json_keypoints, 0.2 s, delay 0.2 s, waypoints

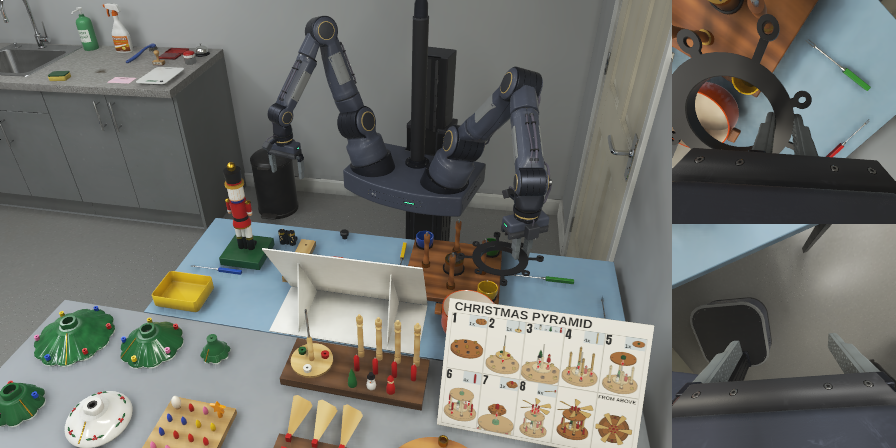R 271 -378 891, 0 0 -100, 0 -100 0, 110. L 427 501 928, 0 1 -100, -70 72 1, 20. Base. Camera 1690 723 1902, -69 -44 -58, -50 86 -6
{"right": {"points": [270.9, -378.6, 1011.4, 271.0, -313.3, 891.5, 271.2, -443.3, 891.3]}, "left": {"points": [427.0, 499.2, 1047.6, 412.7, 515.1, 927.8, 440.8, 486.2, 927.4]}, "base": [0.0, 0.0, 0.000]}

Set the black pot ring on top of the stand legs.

{"right": {"points": [271.0, -378.7, 1011.2, 270.8, -313.8, 891.2, 270.8, -443.8, 891.3]}, "left": {"points": [409.2, 440.4, 1064.5, 405.0, 449.9, 944.6, 412.2, 431.3, 944.5]}, "base": [-0.5, 0.2, 0.000]}
